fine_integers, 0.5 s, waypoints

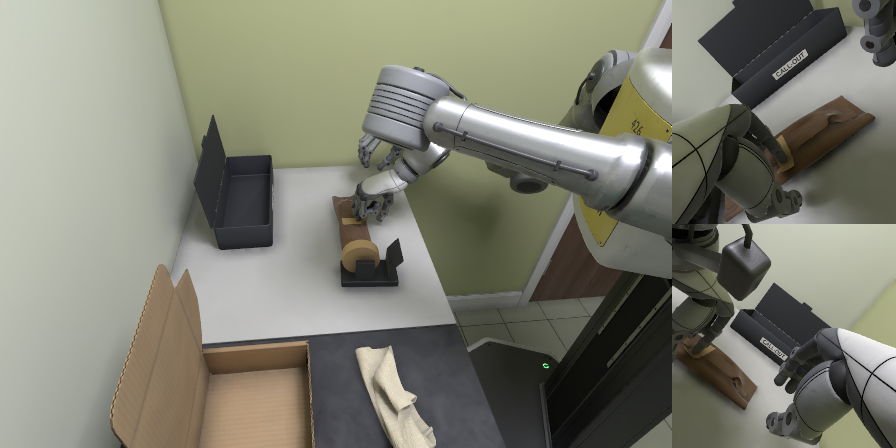R 564 -252 893, 37 21 -91, 78 45 42, 32, tips 15 27 134, 25 75 135, 6 75 136, -12 75 132. L 540 -102 830, 5 2 -100, -93 -36 -6, 22, tips 14 -25 134, 16 -78 135, 7 -47 80, -11 -43 71. Base. Camera 420 674 1464, 20 -74 -65, -96 -27 1
56376,-25197,89286,14345,24892,5506,3191,1459,2652,13435,2489,7461,13548,630,7466,13558,-1171,7486,13176,54012,-10247,83029,-25565,17476,-524,2171,1431,-2466,13404,1607,-7815,13517,694,-4698,8042,-1078,-4337,7127,0,0,0

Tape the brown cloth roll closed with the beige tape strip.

56352,-25204,89315,14341,24887,5510,3188,1442,2580,13433,2486,7467,13546,635,7456,13548,-1168,7491,13173,53484,-10474,82857,-25536,17453,-477,2101,1440,-2419,13408,1660,-7712,13519,692,-4706,8011,-1083,-4391,7102,-12,5,-1
